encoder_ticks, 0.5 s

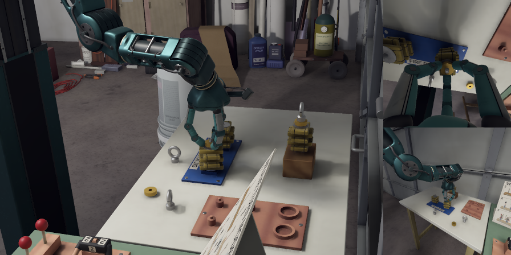R joints 7 26 65 40 -93 89, 524 19 90, -1 0 -100, -7 -100 0, 24, tips 0 -20 152, 18 10 152, -17 10 152. Torso joints 809. Base. Camera 1071 -977 647, -47 78 -42, 87 49 -5
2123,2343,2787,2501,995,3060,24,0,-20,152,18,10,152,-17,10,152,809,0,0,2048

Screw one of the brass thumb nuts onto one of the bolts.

2120,2306,2846,2494,1079,3192,6,0,9,133,-19,-11,120,19,-11,124,809,0,0,2048
